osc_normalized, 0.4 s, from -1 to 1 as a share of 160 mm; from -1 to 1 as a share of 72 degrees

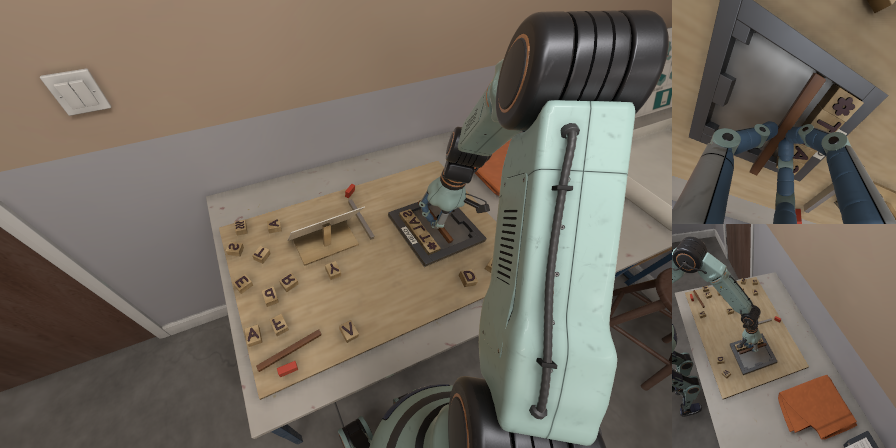R 414 -277 60, 5 -1 -100, 0 100 -1, 8, tips 0 -16 146, 7 7 144, -7 7 144. Base. Camera 41 180 711, 56 -25 -79, -40 -92 0

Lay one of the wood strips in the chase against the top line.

[-0.011, -0.005, -0.078, -0.031, -0.012, 0.012, 1.00, 0.000, 0.000, 0.000, 0.000, 0.000, 0.000, 0.008, 0.000, -0.005, 0.000, 0.000, 0.000]
